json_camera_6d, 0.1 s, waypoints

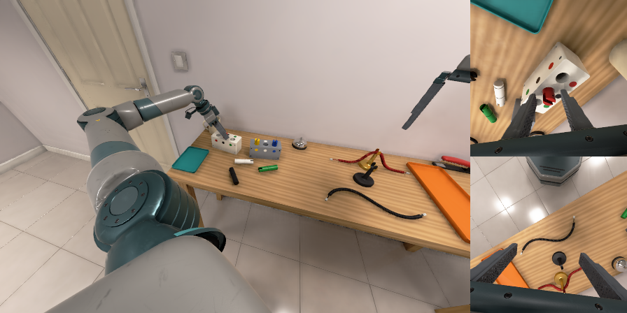R 516 -51 387, 0 76 65, -57 -53 62, 128. L -56 -121 848, 48 56 68, -31 -62 72, 50. Camera 558, 0 -76 -65
{"right": {"position": [0.516, -0.051, 0.387], "rotation": [-0.818, 0.372, -0.438, -0.575, -0.531, 0.623], "gripper": 0.128}, "left": {"position": [-0.056, -0.121, 0.848], "rotation": [-0.824, 0.553, 0.124, -0.306, -0.620, 0.722], "gripper": 0.050}}

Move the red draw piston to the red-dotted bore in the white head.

{"right": {"position": [0.516, -0.051, 0.387], "rotation": [-0.818, 0.373, -0.437, -0.575, -0.531, 0.623], "gripper": 0.128}, "left": {"position": [-0.056, -0.121, 0.848], "rotation": [-0.824, 0.554, 0.121, -0.307, -0.615, 0.727], "gripper": 0.010}}
